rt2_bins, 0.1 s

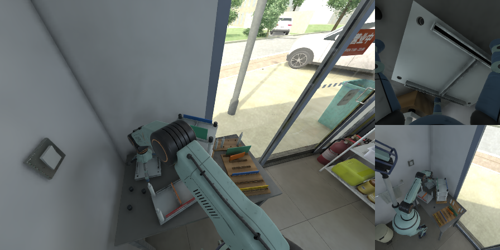R 546 283 38, 0 0 -100, 100 -9 0, 142, tips 0 -103 132, 89 52 134, -88 51 134. Base. Camera 52 183 747, 72 -24 -65, -31 -95 0

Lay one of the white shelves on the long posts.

0 128 128 127 128 128 128 0 128 128 128 128 128 128 128 128 128 128 128 128
